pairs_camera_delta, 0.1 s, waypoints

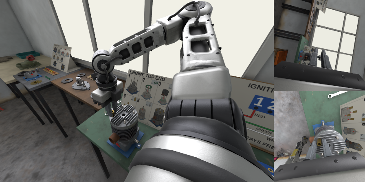R -101 84 432, 0 83 56, 50 -49 71, 21. L -516 312 89, 16 -56 82, 0 -83 -56, 13. Base. Head -60 34. Camera 527, 0 -82 -57

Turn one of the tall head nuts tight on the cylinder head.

R: position x=+0 y=+1 z=+0 rotation rx=-0.1 ry=-41.7 rz=-28.3 | L: position x=+0 y=+0 z=+0 rotation rx=+0.0 ry=-0.3 rz=-0.3 | base forward=+0 left=+0 turn_left=+0.0 | head pan=+0.1 tilt=+0.0
